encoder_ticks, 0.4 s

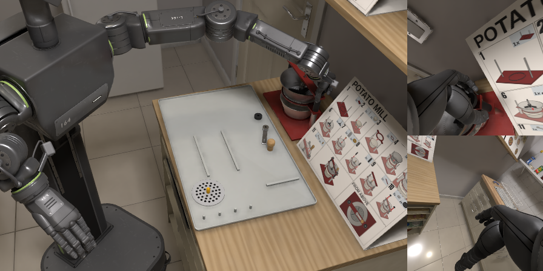R joints 153 87 -131 137 80 -79 51, 401 -298 318, 0 0 -100, 100 0 0, 81, tips 13 -10 103, 18 89 104, 3 90 105, -11 90 102, -24 88 86. L joints 97 47 -117 48 70 -72 87, 617 549 184, 0 1 -100, -19 -98 0, 44, tips 13 -12 104, 17 -66 105, 3 -69 105, -11 -68 103, -23 -69 92. Torso joints 776. Base. Camera 848 -522 1012, -38 60 -70, 84 54 0
3794,3034,557,3611,2959,1148,2629,81,13,-10,103,18,89,104,3,90,105,-11,90,102,-24,88,86,3157,2582,721,2594,2845,1223,3035,44,13,-12,104,17,-66,105,3,-69,105,-11,-68,103,-23,-69,92,776,0,0,2048

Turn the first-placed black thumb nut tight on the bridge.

3795,3036,559,3614,2960,1145,2630,81,13,-10,103,18,89,104,3,90,105,-11,90,102,-24,88,86,3139,2591,742,2539,2848,1251,2979,42,13,-11,105,17,-67,105,4,-66,105,-10,-66,102,-23,-68,92,776,0,0,2048
